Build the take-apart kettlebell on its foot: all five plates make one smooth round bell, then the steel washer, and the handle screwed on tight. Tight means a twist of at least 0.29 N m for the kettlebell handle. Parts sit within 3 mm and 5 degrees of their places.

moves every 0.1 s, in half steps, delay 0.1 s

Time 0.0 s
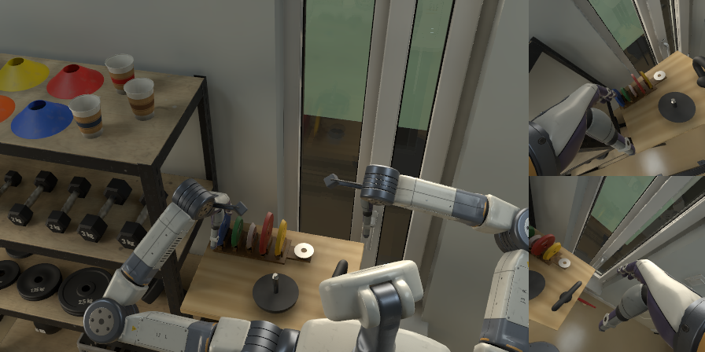C542 R557757494500600500526500597096t515488623i521606624m504606625r487607622l472604602e629732454 L466775505500600500474500403096t515512623i521394624m504394625r487393622l472396602e409777439

hold
B500495500
B500483500
B500470500
B499466500
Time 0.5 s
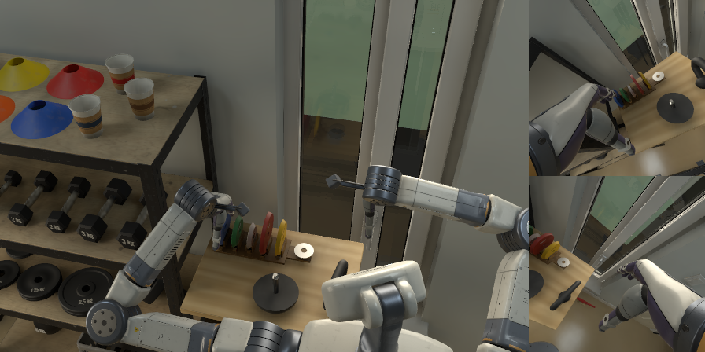C542 R562757493501600500526500597096t515488623i521606624m504606625r487607622l472604602e635732452 L471776504501600500474500403096t515512623i521394624m504394625r487393622l472396602e415777438

B499474500
hold
hold
hold
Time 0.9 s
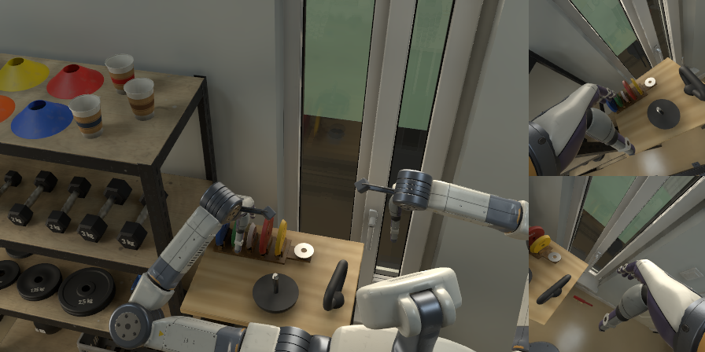C542 R570757491499600500526500597096t515488623i521606624m504606625r487607622l472604602e642732450 L480775501500600500474500403096t515512623i521394624m504394625r487393622l472396602e422776436

hold
hold
hold
hold
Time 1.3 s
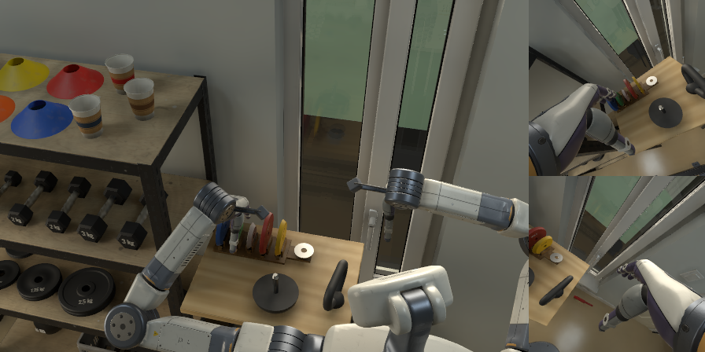C542 R570757491500600500526500597096t515488623i521606624m504606625r487607622l472604602e641732450 L479775501500600500474500403096t515512623i521394624m504394625r487393622l472396602e421777436

hold
hold
hold
hold
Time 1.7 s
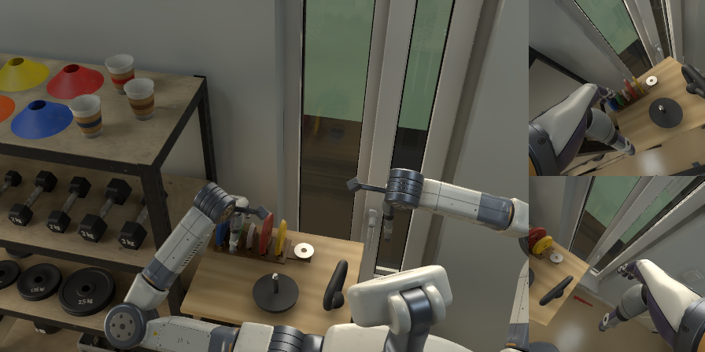C542 R569757491500600500526500597096t515488623i521606624m504606625r487607622l472604602e641732450 L478775501500600500474500403096t515512623i521394624m504394625r487393622l472396602e421777436

L502526501500496500500t500491501i500509501m500509500r500510500l500507504
L499558502501490498500t500489501i500512501m500512500r500512500l500509505
L499594504501484496500t500487501i500514501m500512500r500512500l501509504
L500608506504480495500t500488500i500511500m500512500r500512500l501510504
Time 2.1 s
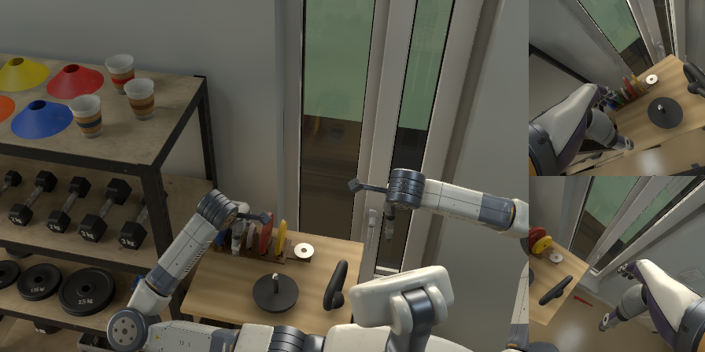C542 R569757491500600500526500597096t515488623i521606624m504606625r487607622l472604602e641732450 L479785502501600501480501402081t515501624i521406625m504405625r488405622l472404607e422786435

L503618511504476495500t500488500i500512500m500512500r500512500l500508503
L505616518504472495500t500488500i500511500m500512500r500512500l500515502e513574466
L509612527504468493500t500488500i500511500m500512500r500512500l500513500
L513600537506464493500t500489500i500512500m500512500r500512500l500510499
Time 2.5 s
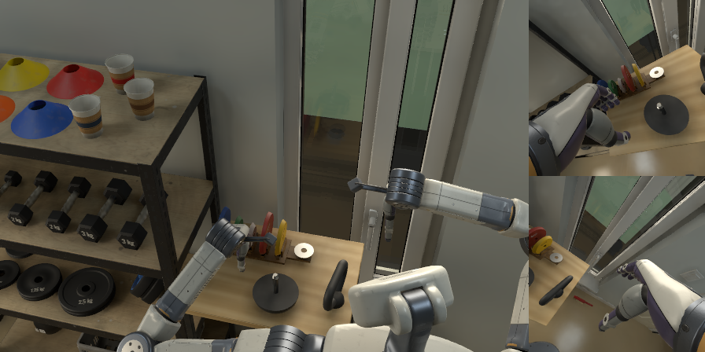C542 R569757491500600500526500597096t515488623i521606624m504606625r487607622l472604602e641732450 L480808505505600503499503400052t515487624i521420626m504419625r488419622l473420610e425801429

L515582545506462491500t500490500i500512500m500512500r500512500l500509499
L519560553506460491500t500491500i500506500m500511500r500510500l500506500
L520536557505462491500t500492500i500506500m500505500r500505500l500506500
L516518554504464493500t500497500m500504500r500503500l500504500e503454559
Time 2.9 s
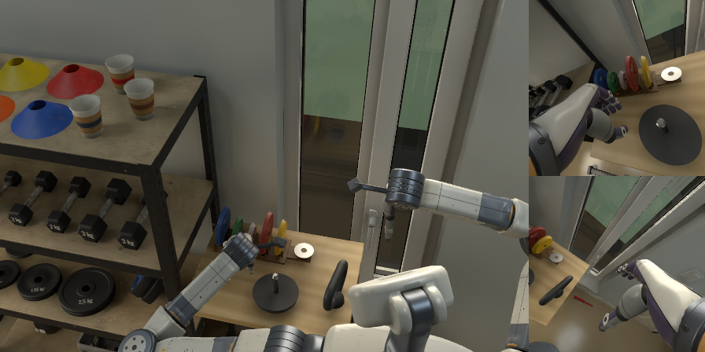C542 R569757491500600500526500597096t515488623i521606624m504606625r487607622l472604602e641732450 L483821515509599508525506403029t515476625i521431626m504433625r488432622l472429609e424797434

L514502556506466493500i500502500m500501500e528514566
L517492561506464493500t500495499i500504499m500503499e550554576
L523482566505462491500t500498500i500501500m500501500e569564589
L524470571505462491500
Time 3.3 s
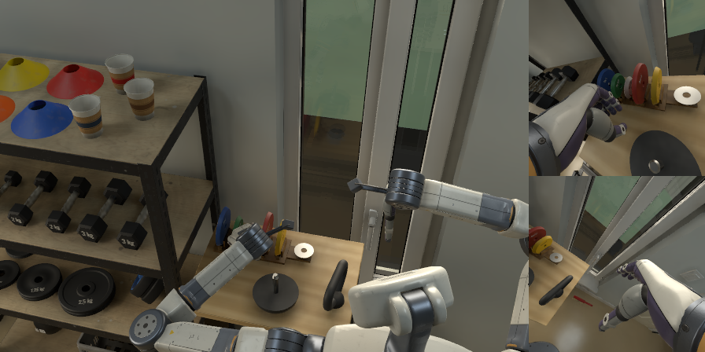C542 R569757491500600500526500597096t515488623i521606624m504606625r487607622l472604602e641732450 L486820527512598514548507413022t515472624i521435625m504435625r488433622l472431609e433803448

L527464569505462491500i500499500m500499500
L525458569506460493500i500499500
L524458565506460493500
L521460560506460493500
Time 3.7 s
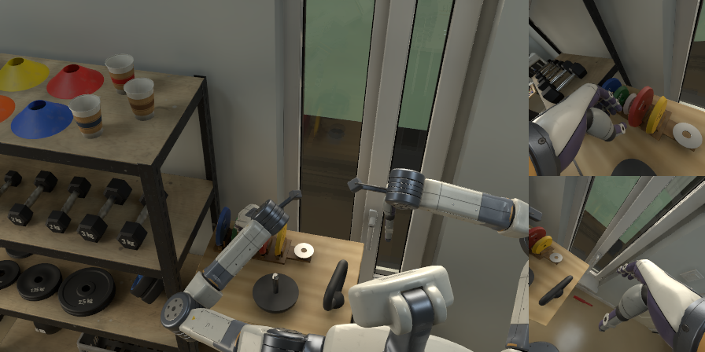C542 R569757491500600500526500597096t515488623i521606624m504606625r487607622l472604602e641732450 L491812541513597521570506429023t515473625i521434625m504434625r488433622l472431609e449809465

L518468555506460491500
L518476548506460491500e558484553
L516490542505460491500e530460541
L512504532505460491500e506440533
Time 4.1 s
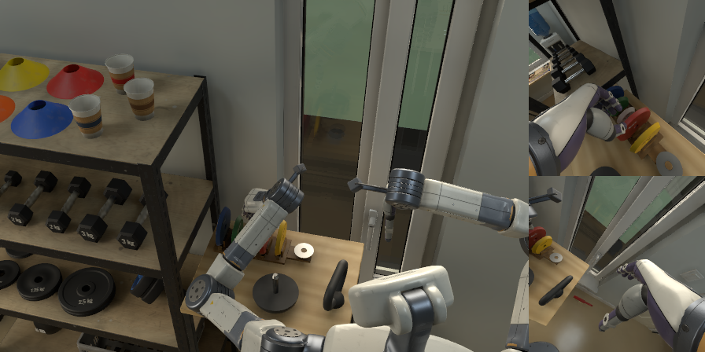C542 R569757491500600500526500597096t515488623i521606624m504606625r487607622l472604602e641732450 L495807551512595528587504451024t515473625i521434626m504434625r488433622l472431609e460805476

L506516522504462493500e496446522
L503524513504468493500e497466512
L500522506504478495500e498482506
L499514502e498492501
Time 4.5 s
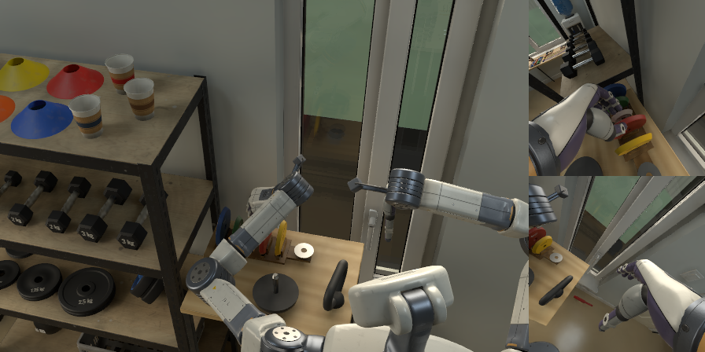C542 R569757491500600500526500597096t515488623i521606624m504606625r487607622l472604602e641732450 L496811555509594532596500471024t515473625i521434626m504434625r488433622l472431609e459797480

hold
L500500500500500500500
hold
L500504500
L501516498
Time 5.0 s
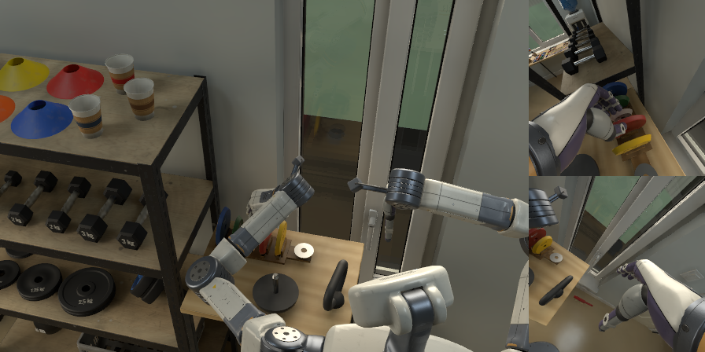C542 R569757491500600500526500597096t515488623i521606624m504606625r487607622l472604602e641732450 L496812555509594533596500473024t515473625i521434626m504434625r488433622l472431609e459797480

L501530496
L499538498
L498538499
L498536499
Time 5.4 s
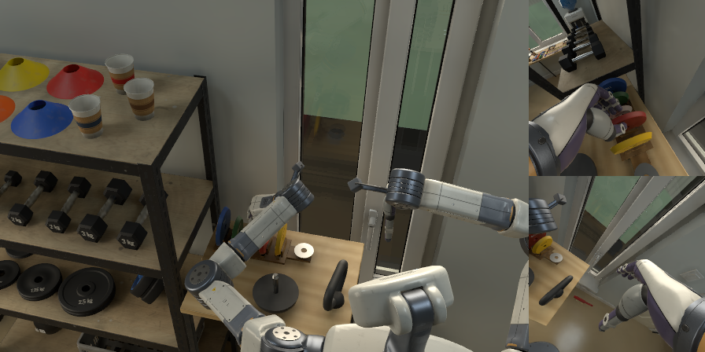C542 R569757491500600500526500597096t515488623i521606624m504606625r487607622l472604602e641732450 L496818554509594533596500473024t515473625i521434626m504434625r488433622l472431609e458800478

L498534499
L498532499
L498530499
L498528499
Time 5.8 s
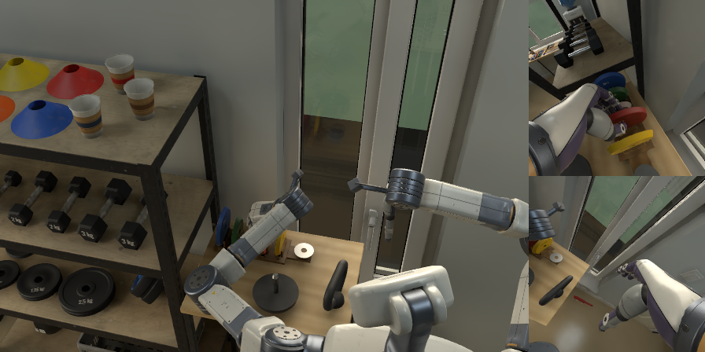C542 R569757491500600500526500597096t515488623i521606624m504606625r487607622l472604602e641732450 L495824554509594533596500473024t515473625i521434626m504434625r488433622l472431609e458803476

L496526501
L498518501
hold
hold
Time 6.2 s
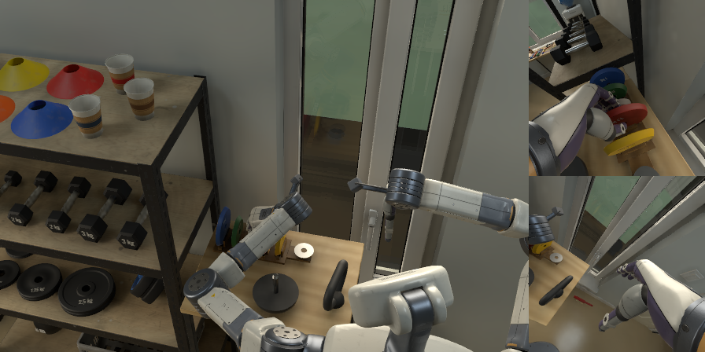C542 R569757491500600500526500597096t515488623i521606624m504606625r487607622l472604602e641732450 L495828555509594533596500473024t515473625i521434626m504434625r488433622l472431609e458804475

Lt500495500i500505500m500504500r500505500l500505500
hold
Lt500495500i500506500m500504500r500505500l500505500
Lt500495500i500506500m500504500r500505500l500505500
Lt500495500i500506500m500504500r500505500l500504500
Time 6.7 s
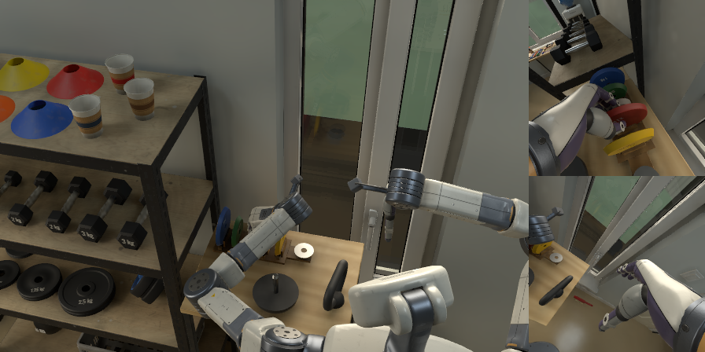C542 R569757491500600500526500597096t515488623i521606624m504606625r487607622l472604602e641732450 L495828554509594533596500473014t515468625i521440626m504438625r488438622l472437609e458804475

Lt500495500i500506500m500504500r500505500l500505500
Lt500500499i500501499m500505500r500506500l500505500
Lm500505500r500501500l500505500
L498502501t500490497i500507498m500501499r500502499l501505500
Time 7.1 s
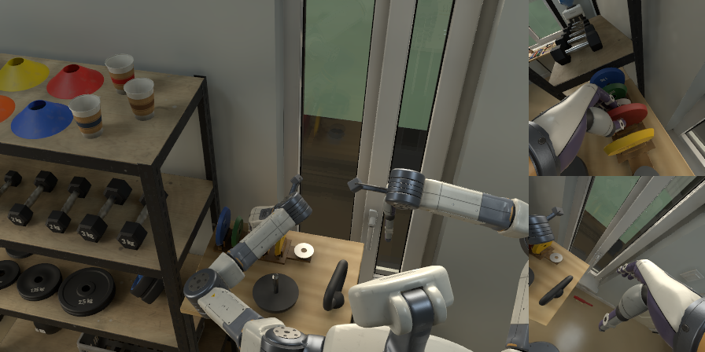C542 R569757491500600500526500597096t515488623i521606624m504606625r487607622l472604602e641732450 L495828554509594533596500473010t515467625i521442626m504442626r487443623l472443609e457804475

Lt503472490i499516495m500504497r501505498
L498500499t506457478i498524490m501508495r501506498l501502500
L498500501t507453473i498526487m501510495r501506497l501503499
L496500501r501507497
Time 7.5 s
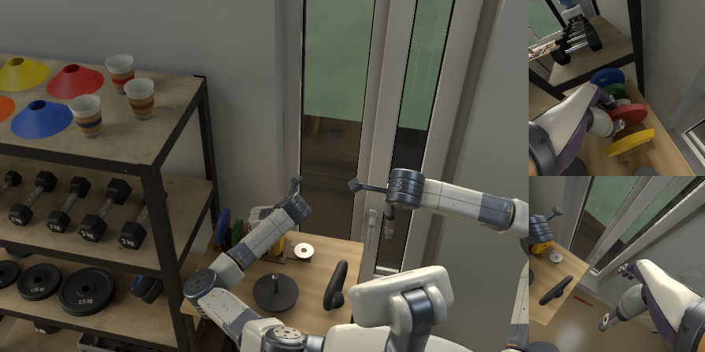C542 R569757491500600500526500597096t515488623i521606624m504606625r487607622l472604602e641732450 L495828554509594533596500472006t515465625i522444626m504443624r488444622l472445610e457804475

L498494501i498527486m500510495
L498488501r501506498
L500478500
L500466500e498480508
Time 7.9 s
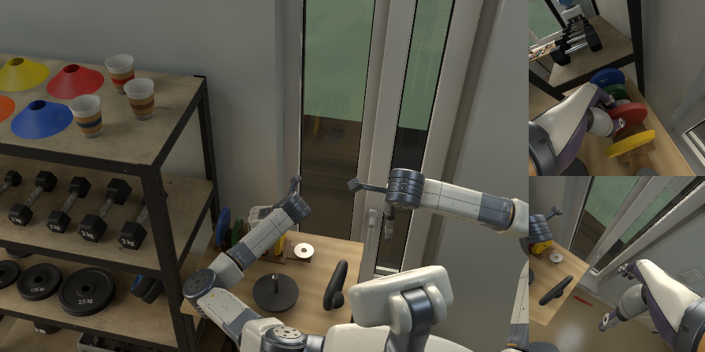C542 R569757491500600500526500597096t515488623i521606624m504606625r487607622l472604602e641732450 L494828555509594532596500472006t515464624i520444626m504444624r488444622l472445609e457804475

L501454498e499478510
L499446496
L501442496
L501440496
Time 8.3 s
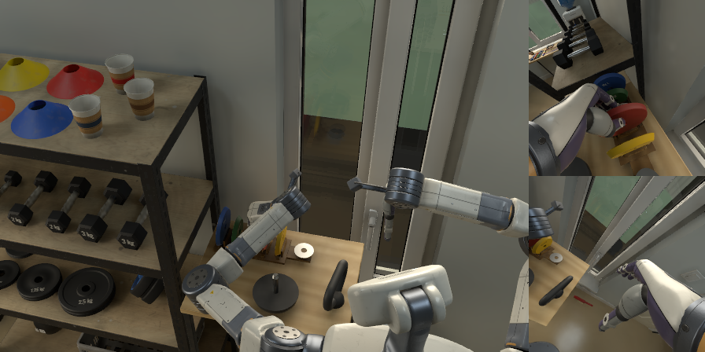C542 R569757491500600500526500597096t515488623i521606624m504606625r487607622l472604602e641732450 L494821555509594533596500472005t515464624i520444626m504444624r488444622l472446609e457800477

L501450496i499529484
hold
hold
hold
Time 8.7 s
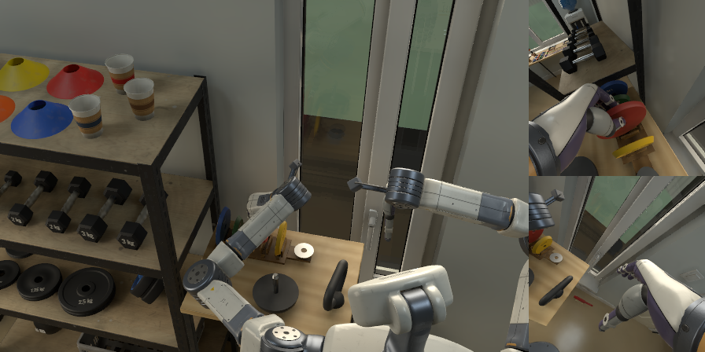C542 R569757491500600500526500597096t515488623i521606624m504606625r487607622l472604602e641732450 L494815555509594533596500473005t516464624i520443626m504444624r488445622l472447609e458798478

L501468496500498494500
L499442496498496485500e496470507
L497414489495494474500e483438508
L493406481492492467500t505456474i498530484r500505498e467420499
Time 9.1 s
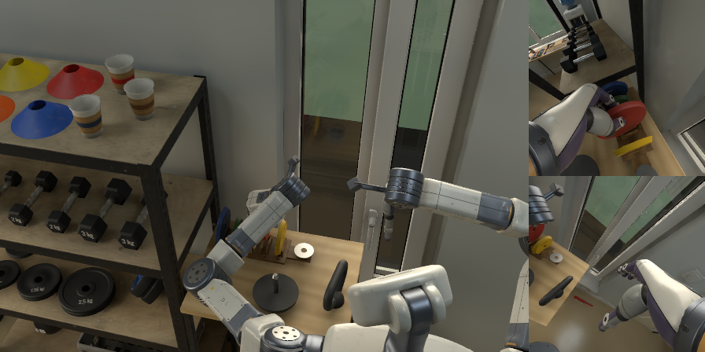C542 R569757491500600500526500597096t515488623i521606624m504606625r487607622l472604602e641732450 L494809555515594532596494474005t516463624i520443626m504444624r488445622l472447609e457793479

L493410471494490461500e463424492
L493424465495490459500e463444484
L493444457495490459500e456462471
L490458452495490459500e448468461
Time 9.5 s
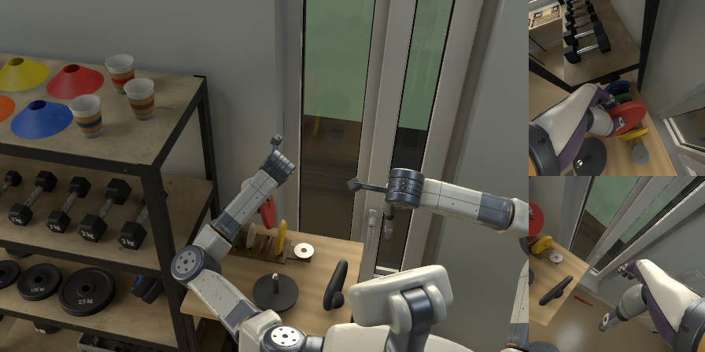C542 R569757491500600500526500597096t515488623i521606624m504606625r487607622l472604602e641732450 L494794549536588530593468481005t516464624i522443626m504444624r488445622l473447609e449781476

L490476445495490459500e440472448
L492488440497492460500e434476436
L492502438497492458500e433488426
L491514435497492458500e431494413
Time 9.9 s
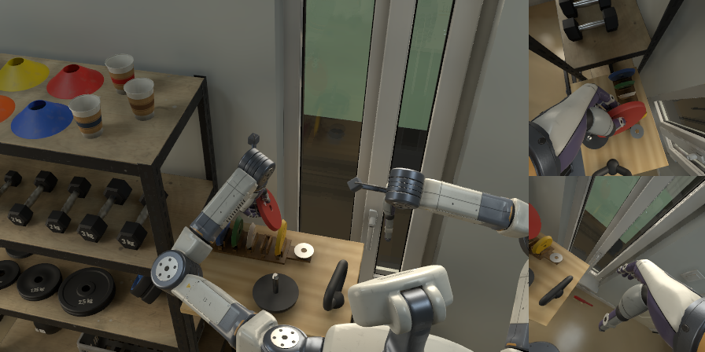C542 R569757491500600500526500597096t515488623i521606624m504606625r487607622l472604602e641732450 L493790539556577531582444488005t516464624i522443626m504444624r488445622l473447609e437777465

L491526433497492458500
L492532431499492458500
L494538430501492457500t504457474i497531484m500509496l500501500
L494542432501492457500
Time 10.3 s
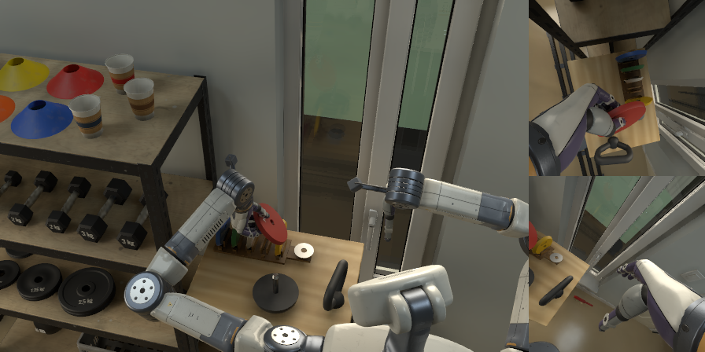C542 R569757491500600500526500597096t515488623i521606624m504606625r487607622l472604602e641732450 L492796527573559534564424494005t516464624i522443626m504443624r488445622l473447609e424774444

L493546434501492457500
L494550438503492457500
L495552443503492457500
L496552447505494458500
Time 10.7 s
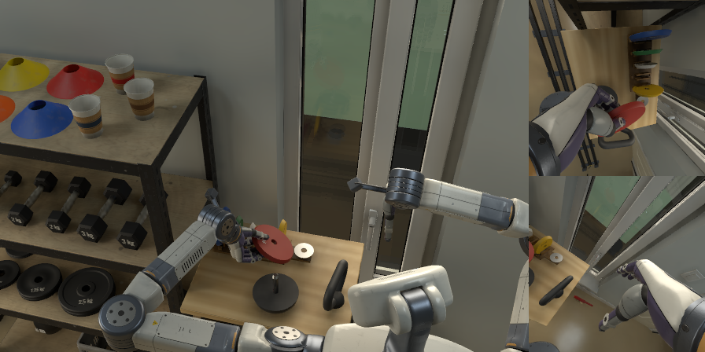C542 R569757491500600500526500597096t515488623i521606624m504606625r487607622l472604602e641732450 L492805515585536539541409495005t516464624i521443626m503443625r487445622l472447609e419762422

L495550451506494456500
L495548459508492457500
L496544468507492458500
L496540476507492460500
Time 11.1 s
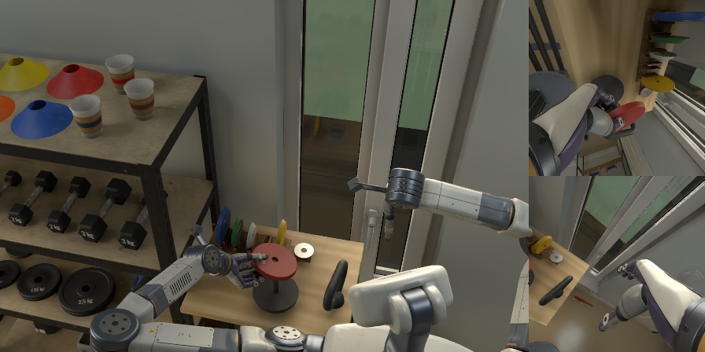C542 R569757491500600500526500597096t515488623i521606624m504606625r487607622l472604602e641732450 L492814507589510544514401493005t516463624i521443626m503443625r487445622l472447609e418760411

L498528485507494467500t504457475i497532483l500502500
L500518492505496474500
L504506495502498484500
Ll500500499
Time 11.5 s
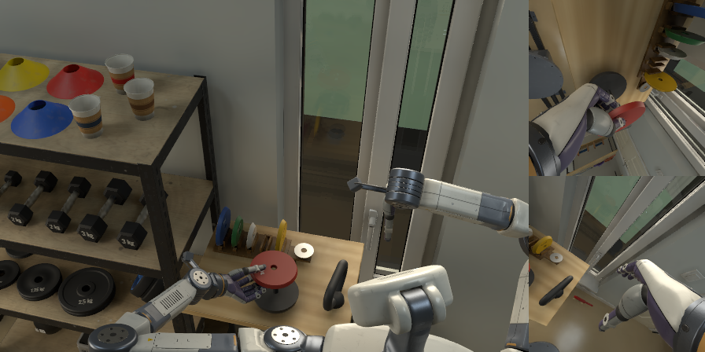C542 R569757491500600500526500597096t515488623i521606624m504606625r487607622l472604602e641732450 L491819504588491547496401489006t516464624i521443626m503443625r487445622l472448609e418765409

hold
hold
hold
hold
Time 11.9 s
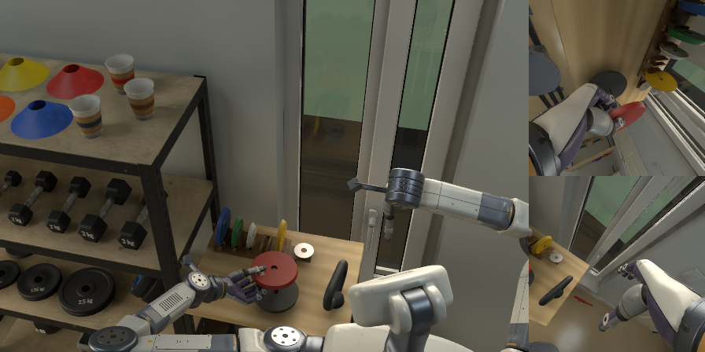C542 R569757491500600500526500597096t515488623i521606624m504606625r487607622l472604602e641732450 L491819504587489548494401489006t516464624i522443626m503443625r487445622l472447609e418766409

hold
L501492496
hold
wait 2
Lt503457475i497532482l501501500
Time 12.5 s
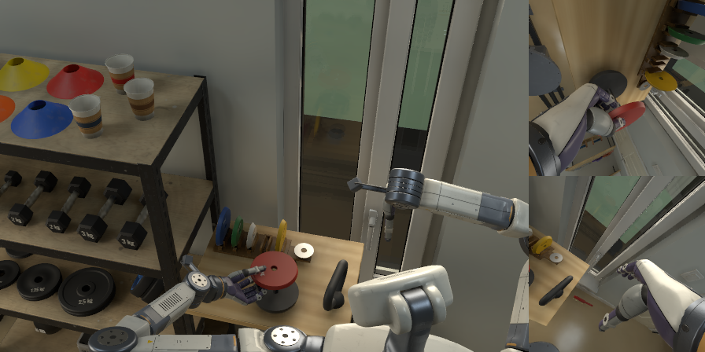C542 R569757491500600500526500597096t515488623i521606624m504606625r487607622l472604602e641732450 L491819504587489548494401489006t516464624i522443626m503443625r487445622l472447609e418765408

hold
L504498501
L504502501500500500500
L505508504499500504500
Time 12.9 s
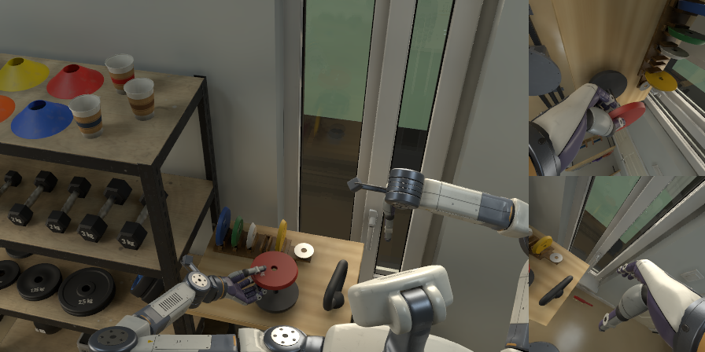C542 R569757491500600500526500597096t515488623i521606624m504606625r487607622l472604602e641732450 L491820504587490548494401490005t515464624i521443626m503443625r487445622l472447609e418765409

L505510504498500506500
L505510504
L504508501
L502508501
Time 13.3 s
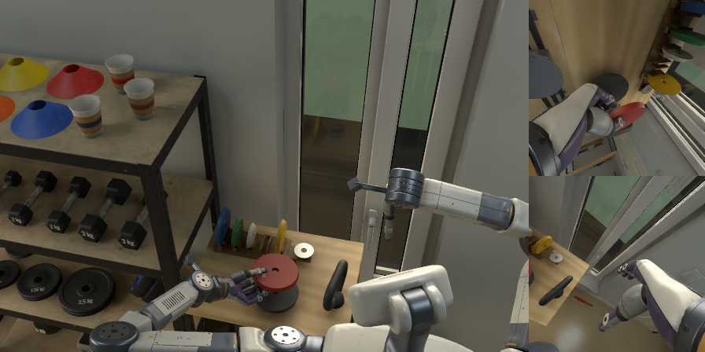C542 R569757491500600500526500597096t515488623i521606624m504606625r487607622l472604602e641732450 L492823505588493548498400491006t515464624i521443626m503443625r487444622l472447609e418765412

L501508498
L501512498499500498500
L501516498
L497514495495500505500t501476491i499518493m501504499r500503499l500501500
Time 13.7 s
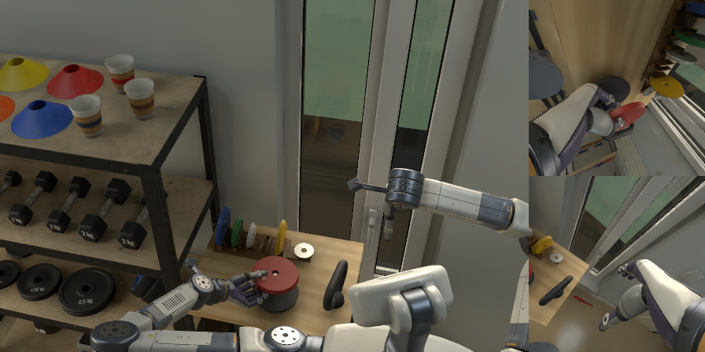C542 R569757491500600500526500597096t515488623i521606624m504606625r487607622l472604602e641732450 L492826505588493548497400491006t515464624i521443626m503443624r487444622l472447609e418766413

L488504491485498517500t500499500i500501500m500501500r500501500l500500501
L483494485477498525500t500502500i500498500m500498500r500498500l500498500
L479494484474498528500t500504499i499496499m499496499r500496499l501498499e504460499
L481506486476498529500t500510499i499491498m500490499r500488500l500486499
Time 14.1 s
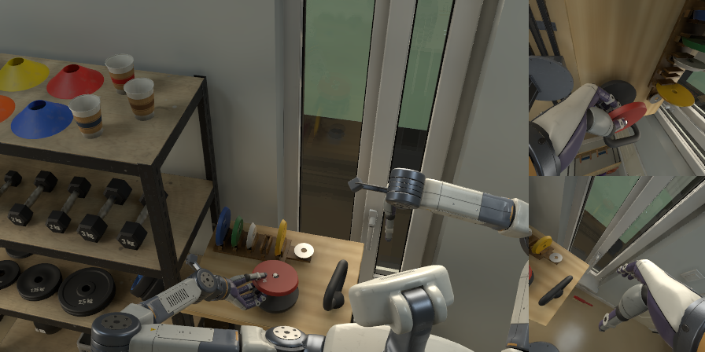C542 R569757491500600500526500597096t515488623i521606624m504606625r487607622l472604602e641732450 L490827503587512548512401504011t515466625i522439627m503440625r487442622l472445609e418759414

L488518492479498530500t500510499i499490498m500487499r500489499l500486500
L493530496482500528500t500506500i499491498m501490500r501493499l500488499
L499530498482500528500m501495500r501498499l501493500
L494528498485500523500m501499501r501501499l500498500
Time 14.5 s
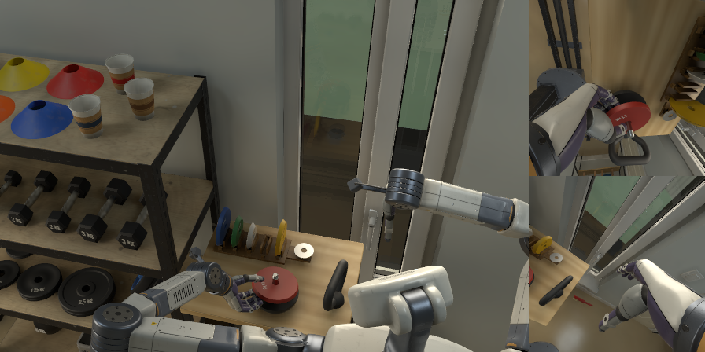C542 R569757491500600500526500597096t515488623i521606624m504606625r487607622l472604602e641732450 L488833502582535545531406517032t515475624i521427624m504427625r488428622l472430609e419758419

L491520495491498518500i500502500m501501500
L488514492495500511500t500499500i500503500m500504500r500504499l500501500
L486508490i500505501m500504500
L486506492t500495499i500499500m500501500r500501500
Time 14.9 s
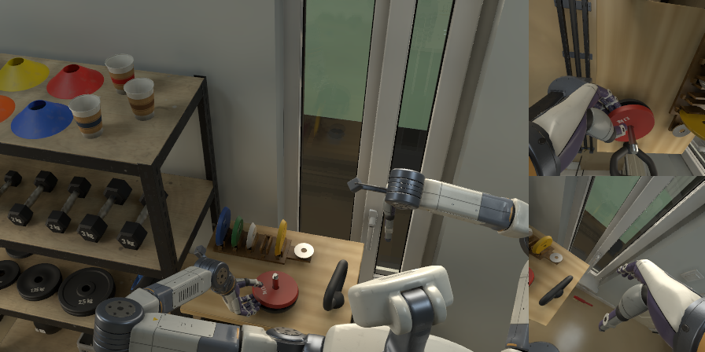C542 R569757491500600500526500597096t515488623i521606624m504606625r487607622l472604602e641732450 L486837500579544543539410521030t515474624i521428625m504429625r488430621l472429609e419758421

L484504491t501482495i500506499m500503498r500502500
L484498491t502478493i500509498m500508497r500502500l500501500
L479496486t502481494
L480496488t499513504i500499502m500502502
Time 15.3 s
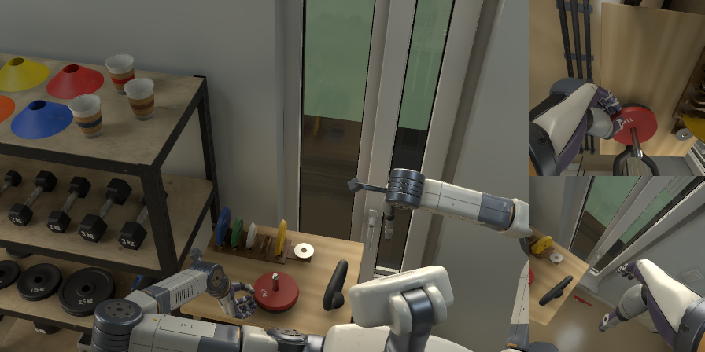C542 R569757491500600500526500597096t515488623i521606624m504606625r487607622l472604602e641732450 L482837499578544544539410521004t517454618i521436623m504434623r488433621l473430609e419756418

L488498492t499510504i500499501m500499501l500501500
Lt498518505i500497501m500499501
hold
Lm500500501
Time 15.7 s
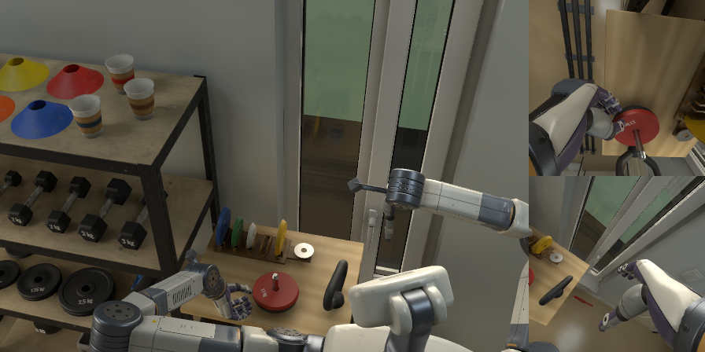C542 R569757491500600500526500597096t515488623i521606624m504606625r487607622l472604602e641732450 L480837498579544543539410521021t515470624i521434625m504433625r488433621l473431609e419755417

hold
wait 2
L499502502
hold
hold
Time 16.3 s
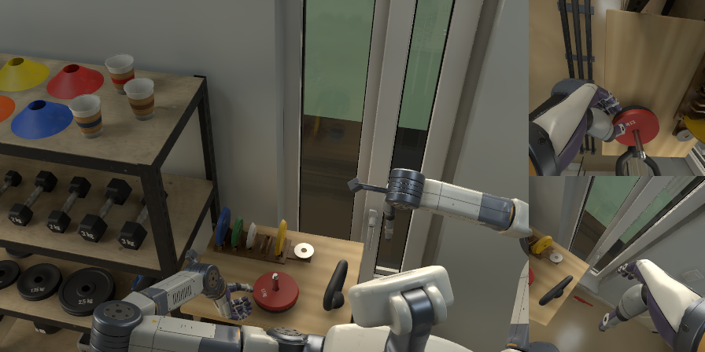C542 R569757491500600500526500597096t515488623i521606624m504606625r487607622l472604602e641732450 L480837498579544543539410521024t515472624i521434625m504433626r488433621l473431609e419755417

hold
L495490503502502509500i500499500
L492480508503506518500i500501501m500501500
L488468520505512526500
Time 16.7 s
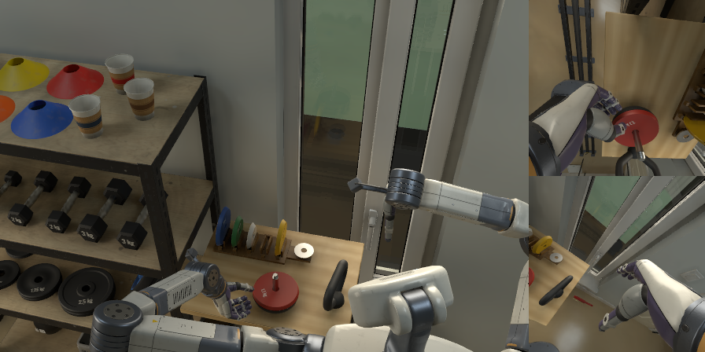C542 R569757491500600500526500597096t515488623i521606624m504606625r487607622l472604602e641732450 L479835498577548543544412519024t515472624i521433625m504433626r488433621l473431609e419754417

L484460535504516532500i500501500
L481454555505516536500
L479452571506516537500
L477452585507516535500
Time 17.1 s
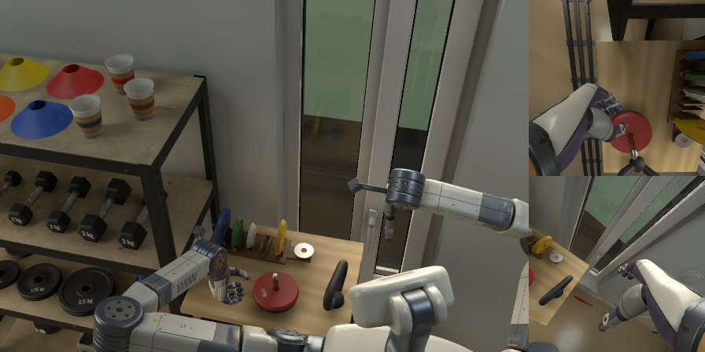C542 R569757491500600500526500597096t515488623i521606624m504606625r487607622l472604602e641732450 L475827508568564536565425511023t515473624i521434625m504434626r488433621l473431609e419759423

L476452595507514535500
L478452604506514537500
L479456606506514537500
L479460608506516537500
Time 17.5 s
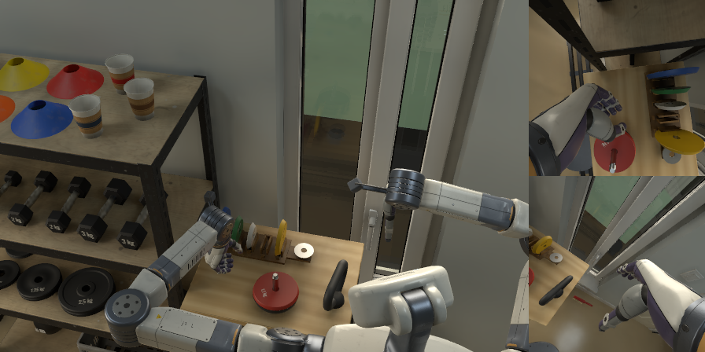C542 R569757491500600500526500597096t515488623i521606624m504606625r487607622l472604602e641732450 L470818527554577533582442500023t515473624i521434625m504434626r488433621l473431609e423775440

L480464611506516537500e553564602
L481468607506516537500
L485472602506516537500
L487480594506516537500
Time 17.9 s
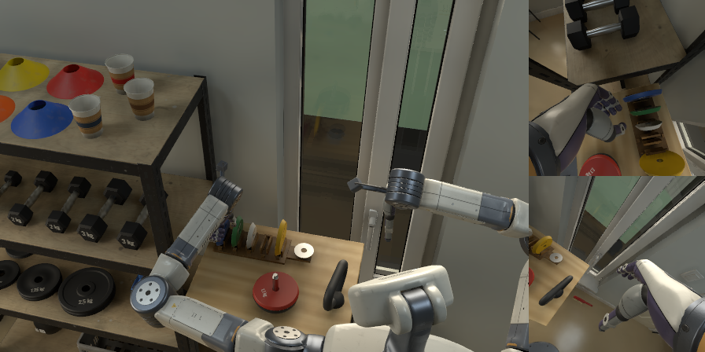C542 R569757491500600500526500597096t515488623i521606624m504606625r487607622l472604602e641732450 L465812547538587531592464489023t515473624i521434625m504434626r488433621l473431609e434785459

L489488584508516538500
L492498568508516538500
L494504552508516538500
L497510534508514533500
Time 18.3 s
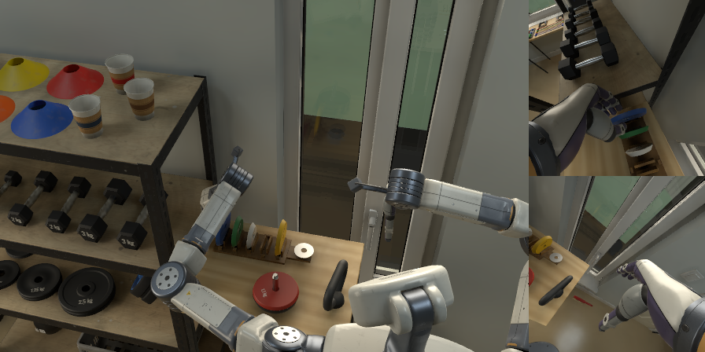C542 R569757491500600500526500597096t515488623i521606624m504606625r487607622l472604602e641732450 L463811561519593531597488478023t515473624i521434625m504434626r488433621l473431609e442786469

L499514518505512526500
L500510508504506516500
L501506502
hold
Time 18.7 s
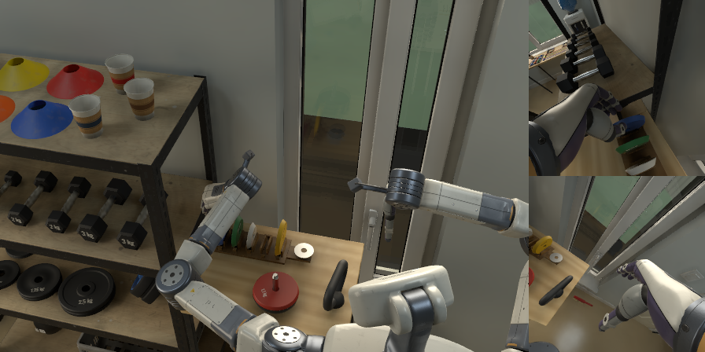C542 R569757491500600500526500597096t515488623i521606624m504606625r487607622l472604602e641732450 L462813564509594533596500473023t515473624i521434625m504434626r488433621l473431609e443787470

hold
hold
L500518500
L498536499
L498546499
